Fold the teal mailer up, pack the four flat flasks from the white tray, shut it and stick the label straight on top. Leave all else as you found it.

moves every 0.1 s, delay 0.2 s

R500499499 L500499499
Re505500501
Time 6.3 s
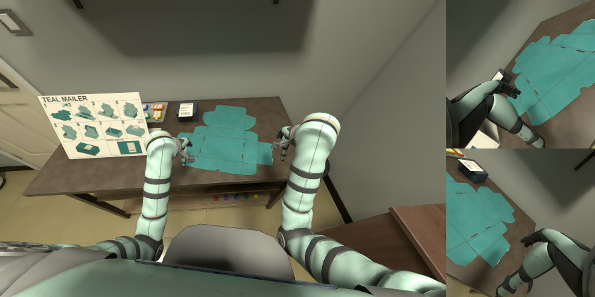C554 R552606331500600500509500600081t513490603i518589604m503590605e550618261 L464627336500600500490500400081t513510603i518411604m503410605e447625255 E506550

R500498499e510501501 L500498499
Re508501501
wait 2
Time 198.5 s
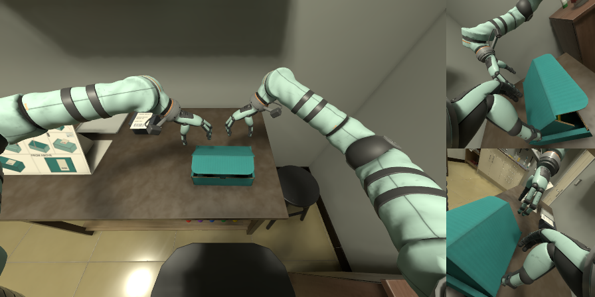C552 R513601349501598480401503512060t513503605i518576605m503575605e579570303 L481592331506600495409504460068t513501605i518421605m503421605e393543289 E500545

R481523512498498502500 L513493484503485495500
R488528505 L513493484503485495500
R494531499500500501500 L513494484502485494500
R497530495 L515495484502485494500
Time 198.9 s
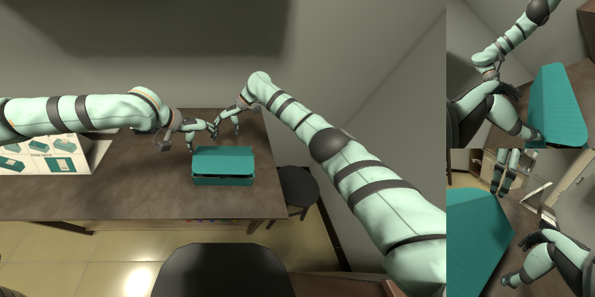C552 R504609357499597474400501508060t513503605i518576605m503575605e564569305 L486590325514599501419512442068t513501605i518421605m503421605e392542287 E500545

R499527493 L518499485503486495500
R501520491 L525510489502489495500
R501513490 L529518493501493497500
L520513495501496499500
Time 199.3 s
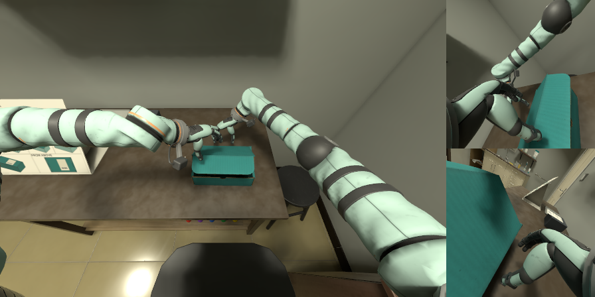C552 R502624355498597474400500508060t513503605i518576605m503575605e561577303 L494589319521597510437522426068t513501605i518421605m503421605e397549293 E500545

R501500497 L507504497
hold
hold
hold
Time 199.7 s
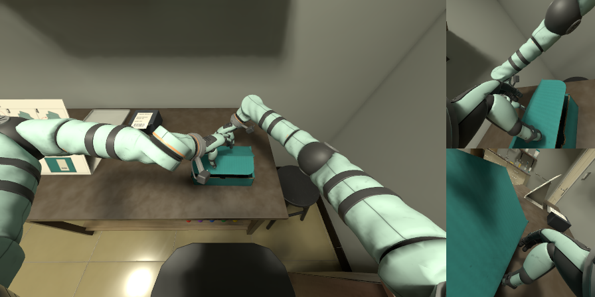C552 R502627353498597474400500508060t513503605i518576605m503575605e561579302 L501594317523597512441524423068t513501605i518421605m503421605e402554296 E500545

R501498499 L501499500
L501505501502499498500
L500516502505496494500
L498520504508494492500
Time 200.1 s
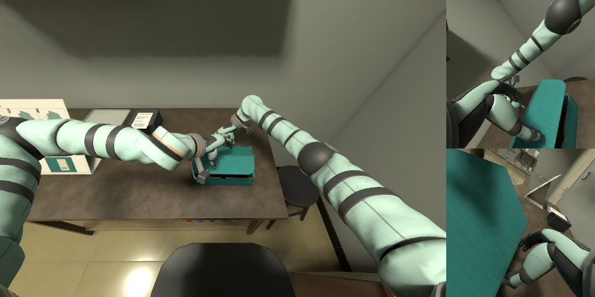C552 R502627354498597474400500508060t513503605i518576605m503575605e562579302 L501594317523597512441524423068t513501605i518421605m503421605e402554296 E500545

L496517505509494491500
L498516508t499498500
L501516513500501501500e502502501
L504514515495504507500t498497500
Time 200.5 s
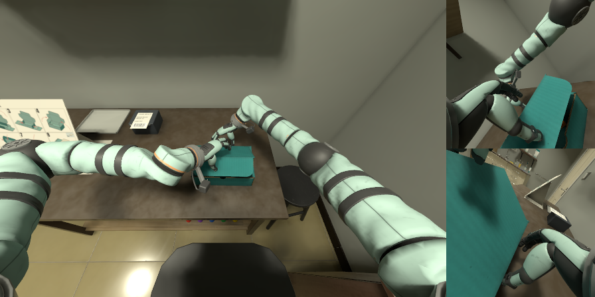C552 R502627354498597474400500508060t513503605i518576605m503575605e562578302 L500603320533591525451538422070t514503605i518421605m503421605e400570291 E500545

Rt500499499 L505510514491506510500t498496500
Rt501499499 L504505510493505508500t497494500
L502501505497502503500
Lt496493500
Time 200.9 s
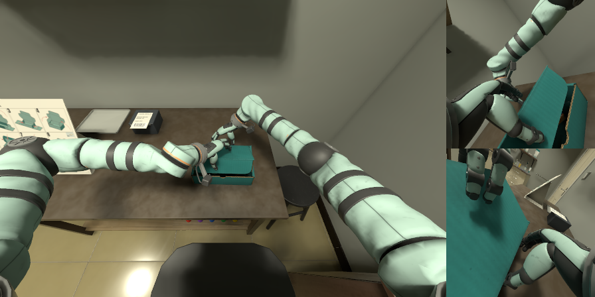C552 R502627354498597474400500508060t512503604i517576605m503575605e561578302 L501609326524596514443526422072t515505604i518421605m503421605e404562295 E500545

Lt495493500
hold
Lt495494500
Rt503500500 Lt495495501
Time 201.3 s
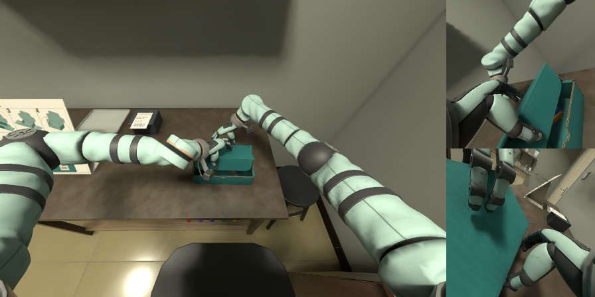C552 R502627354498597474400500508060t511503604i517575605m503575605e562578302 L501609326523596512442524422068t515501604i518421605m503421605e404562296 E500545

Rt503500501i502500501
L500500499
L500507499501501500500
Rt503499500i502500500 L500515498t495494500
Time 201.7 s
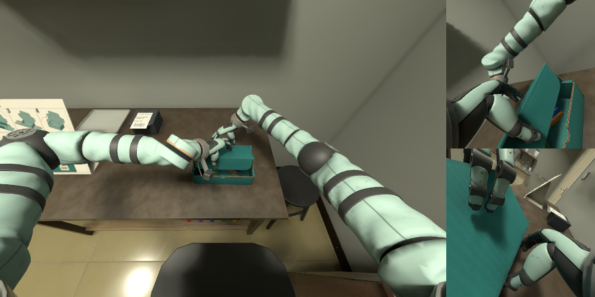C552 R502627354498597474400500508060t512503604i517576606m503575605e562578302 L501609326523596512442524422068t513501605i518421605m503421605e404562295 E500545

L501517495499497498500
Rt504499500 L502515492497492497500
L503510492493490499500
L504506494488490501500t499495501
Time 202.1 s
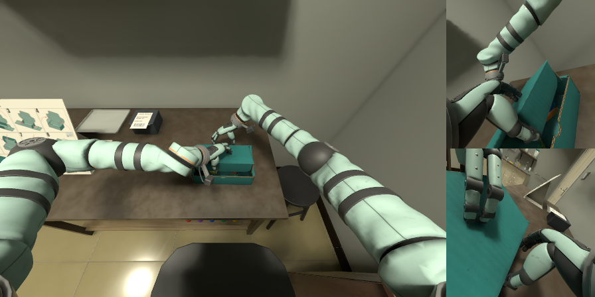C552 R502627354498597474400500508060t512503604i517575606m503575605e562578302 L502616324525596512447524419069t510501604i518419605m503419605e404569294 E500545

Ri502501499 L504504497485491502500i499502501m500503501
Rt504500500 L504503498484491502500t500494501m500505501
L503505499483494503500t501496500m500503501e512486510
L502506499483498505500t502494501i500505500m500504501
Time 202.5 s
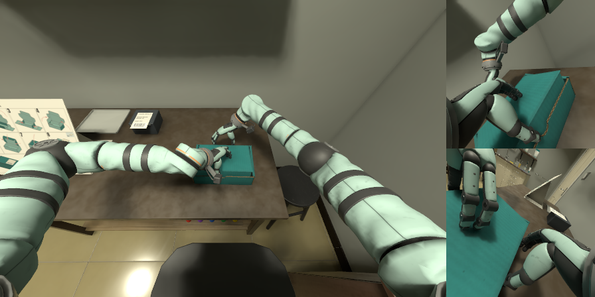C552 R502627354498597474400500508061t513503605i518576605m503575605e562578302 L503618322524597497460507409069t510501605i517421606m504417605e409569296 E500545

L501503499489500504500t502491501i500507500m500504501
Ri500500501 Lt502503500i500498500m499502501
Rt501500500
Ri499500500 Lm499503501
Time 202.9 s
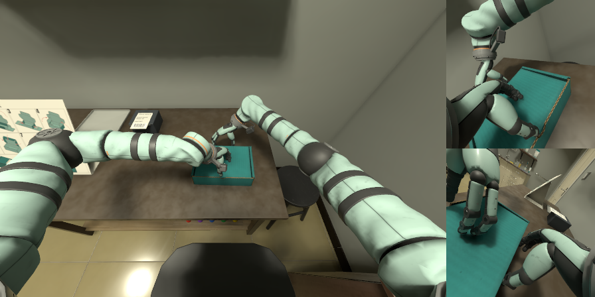C552 R502627354498597474400500508061t514503604i519576605m503575605e561578302 L503619322520597483461492408060t512494606i517425606m504419605e412565299 E500545

R500496498t500502500i499498500m500498500 L500500498t500502499i500500499
R500484500t499505500i499496500m500495500 L499486498499500500500t500494499i500506499m499509500
R501469503t499505500i500495500 L495470499501499500500t500490500i500510500m500512501
R502461502t499505500i500495500m500495500 L481472503507497501500t500489500i500511500m500512500
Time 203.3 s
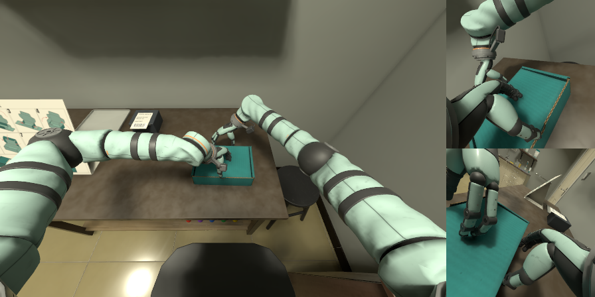C552 R502624354498597474400500508057t514505604i518574605m503573605e562577302 L503617322520597483461491408063t513498605i517424605m503422605e411563299 E500545

R504461499502500500500t499505500i500495500m500495500 L465485508512494501500i500505500m500502500
R514468492505501499500t500504500i500497500m500499500 L456495510515493500500t500501500i500501500m500501500
R525475484508502499500t501519498i499488499m500494499 L455499511517493501500t500498500i500502500m500503500
R531481478510501499500t500501500i500499500m500499500 L456501511517492501500t500488498i500509499m500506499
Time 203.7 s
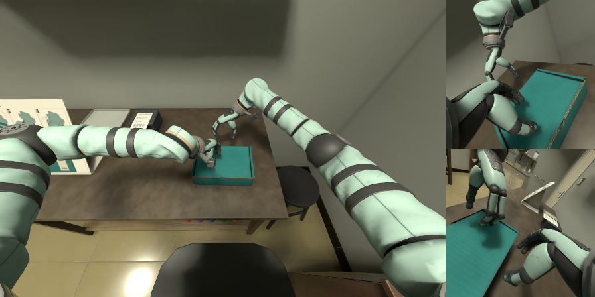C552 R505609354498598478400500509045t513510604i518568605m503568605e570573304 L489610326520598500469506405045t513489605i517432605m503430605e400559293 E500545

R534484475510501499500i500501500 L456501511517492501500t500499500i500501500m500502500
R534485475510502499500e548499481 L456502511517493501500t500501500i500499500m500501500e472504470
R532486476510502499500t500497500 L456502511517493501500e476503470
R521491485 L455502512517492501500e479504471
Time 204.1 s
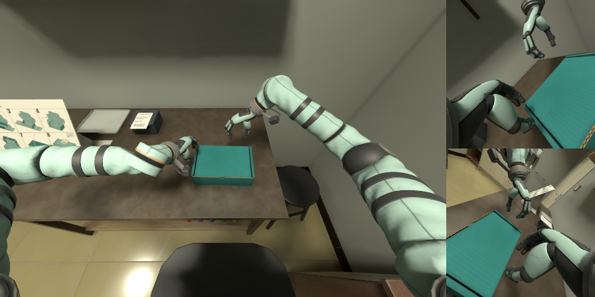C552 R519602345500600495401500512041t513513604i518566605m503567605e593574297 L469611333517595528479531407038t513485604i517435605m503434605e385562280 E500545

R507496494501500500500 L455502512517492501500e482505472
L455503512517492501500e485506473
R500499500 L455502513517492501500e488506475
L456502512518492501500e491506479
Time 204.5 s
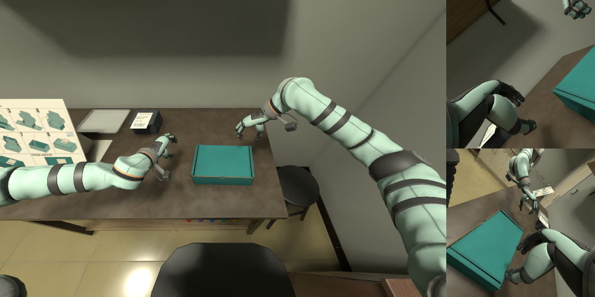C552 R524599341500600500401500513042t513512604i518566605m503567605e600573293 L449612339511584552489553416040t513487604i517435605m503435605e377563266 E500545

L457502511518493501500
R501499499 L457501512517493501500
L457502512517492501500
L456503513518492501500e500514492
